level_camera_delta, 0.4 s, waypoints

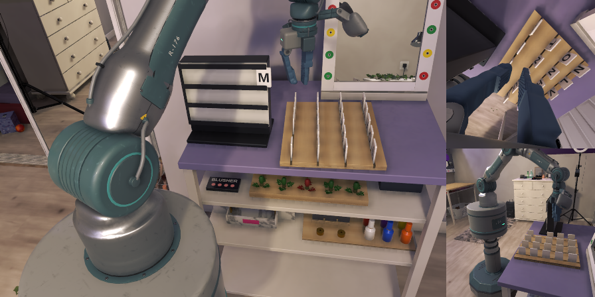R 177 475 961, -1 100 0, 99 1 16, 18. Camera 638, -6 58 81, 99 11 0

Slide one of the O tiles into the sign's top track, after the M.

R486584509499541499500
